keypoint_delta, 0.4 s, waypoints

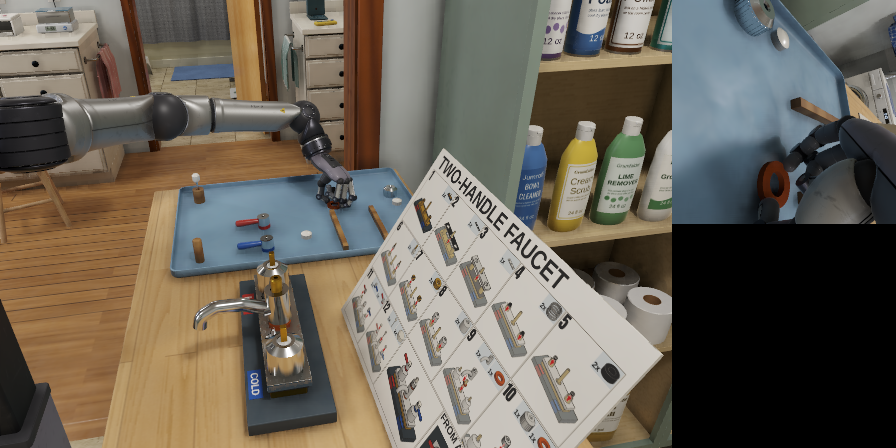R -11 554 1025, -14 97 -20, 82 0 -57, 16, tips 14 19 91, 14 58 91, 5 37 60, -8 34 54. Base. Camera 1438, -1 50 86, 100 1 0

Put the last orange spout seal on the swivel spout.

R491462445511501492485501509t500504499i501495499m500500495r500500498 B500500500
